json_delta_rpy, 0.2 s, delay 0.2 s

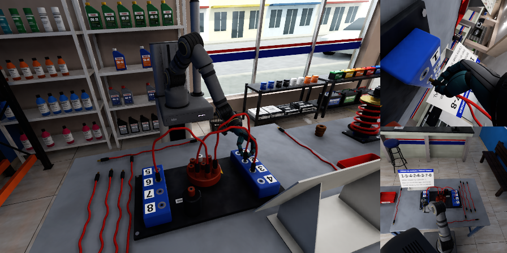R 560 172 92, 77 -44 -46, 48 88 -4, 9, tips 13 27 104, 18 49 105, 3 49 105. Base. Camera 1054 -150 531, -86 19 -48, 24 97 -5

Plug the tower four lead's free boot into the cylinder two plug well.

{"arm": {"position": {"x": 1.2, "y": -0.2, "z": -3.0}, "rotation": {"roll": 0.2, "pitch": 0.0, "yaw": 0.0}, "grip": 0.00, "thumb": {"thumb_x": 0.2, "thumb_y": 1.9, "thumb_z": -1.5}, "index": {"index_x": 0.0, "index_y": -1.0, "index_z": -0.3}, "middle": {"middle_x": 0.1, "middle_y": -0.5, "middle_z": -1.0}}}
